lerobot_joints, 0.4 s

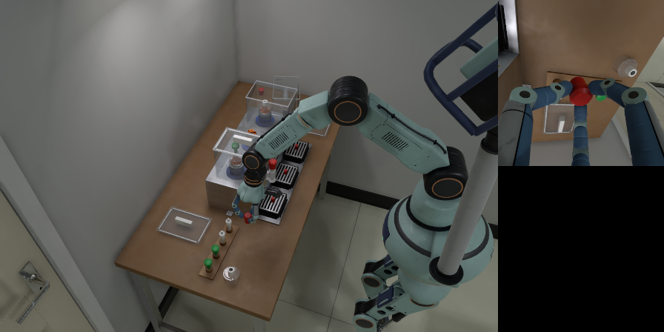R joints -10 44 92 18 35 -79, 546 149 884, 6 21 -98, 27 94 22, 24, tips 0 -21 146, 18 9 146, -18 10 145. Torso joints 308. Base. Camera 193 987 2078, 26 -64 -72, -93 -36 -2
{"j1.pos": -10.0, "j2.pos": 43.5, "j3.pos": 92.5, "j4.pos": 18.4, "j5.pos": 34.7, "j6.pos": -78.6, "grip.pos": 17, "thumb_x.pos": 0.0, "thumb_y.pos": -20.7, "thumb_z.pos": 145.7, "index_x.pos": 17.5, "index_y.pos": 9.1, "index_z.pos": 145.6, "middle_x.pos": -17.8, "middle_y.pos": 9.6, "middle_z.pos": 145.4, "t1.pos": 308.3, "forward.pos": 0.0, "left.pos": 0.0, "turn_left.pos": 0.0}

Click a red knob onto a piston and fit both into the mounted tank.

{"j1.pos": -12.2, "j2.pos": 55.0, "j3.pos": 72.0, "j4.pos": 14.1, "j5.pos": 41.5, "j6.pos": -68.1, "grip.pos": 7, "thumb_x.pos": 0.0, "thumb_y.pos": -7.1, "thumb_z.pos": 139.5, "index_x.pos": 0.7, "index_y.pos": 0.3, "index_z.pos": 136.8, "middle_x.pos": -0.7, "middle_y.pos": 0.3, "middle_z.pos": 135.7, "t1.pos": 308.3, "forward.pos": 0.2, "left.pos": 0.1, "turn_left.pos": 0.0}
